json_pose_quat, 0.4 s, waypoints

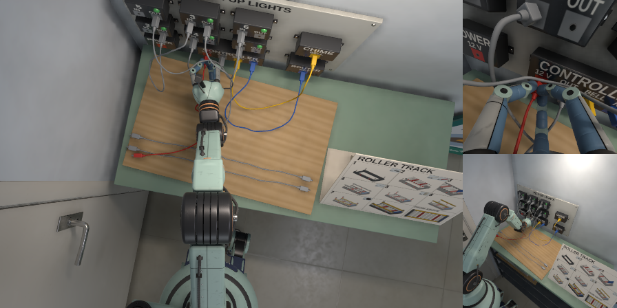R 700 143 980, 93 22 -31, 14 -96 -25, 4, tips 0 -13 146, 2 1 141, -9 10 146. Base. Camera 347 27 2015, 8 -1 -100, 17 -98 2
{"arm": {"position": [0.700, 0.143, 0.980], "rotation": [0.147, -0.808, 0.015, -0.570], "gripper": 0.004, "thumb": [0.000, -0.013, 0.146], "index": [0.002, 0.001, 0.141], "middle": [-0.009, 0.010, 0.146]}, "base": [0.000, 0.000, 0.000]}

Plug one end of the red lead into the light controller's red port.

{"arm": {"position": [0.702, 0.141, 0.979], "rotation": [0.146, -0.808, 0.015, -0.571], "gripper": 0.000, "thumb": [0.000, 0.001, 0.139], "index": [-0.005, -0.003, 0.137], "middle": [0.007, -0.004, 0.135]}}
